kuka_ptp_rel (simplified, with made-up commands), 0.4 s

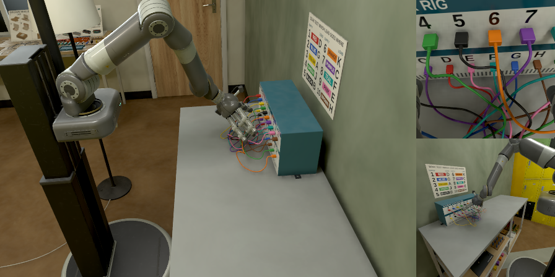R joints 14 51 35 117 53 -50 64, 712 118 136, 74 -3 -67, -11 -99 -7, 152, tips 0 -93 176, 30 124 157, 0 91 178, -30 124 157. Torso joints 890. Base. Camera 477 -1133 893, 3 83 -55, 100 -7 -5

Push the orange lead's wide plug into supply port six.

PTP_REL {A1 0.78, A2 -2.41, A3 0.43, A4 1.89, A5 -0.23, A6 -0.37, A7 0.81}
GRIP(149.7)
SET_thumb({thumb_x 0.0, thumb_y 5.0, thumb_z 0.4})
SET_index({index_x 0.0, index_y 0.2, index_z -0.8})
SET_middle({middle_x 0.0, middle_y -5.8, middle_z 0.8})
SET_ring({ring_x 0.0, ring_y -0.6, ring_z -0.2})
